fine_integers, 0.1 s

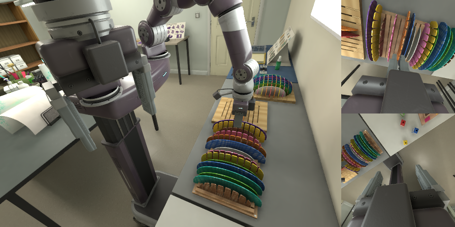R 290 -354 476, 0 0 -100, -43 -90 0, 94. L 457 55 177, 0 1 -100, -1 -100 -1, 10. Base. Camera 451 -490 613, -39 72 -58, 91 39 -13
28950,-35364,47612,-30628,6863,73,9400,45729,5535,17700,-31306,184,-24,1009,0,0,0

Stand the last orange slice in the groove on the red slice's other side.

29027,-35341,47597,-30625,6863,78,9400,45675,4574,14951,-31373,880,-33,1009,-15,1,-1
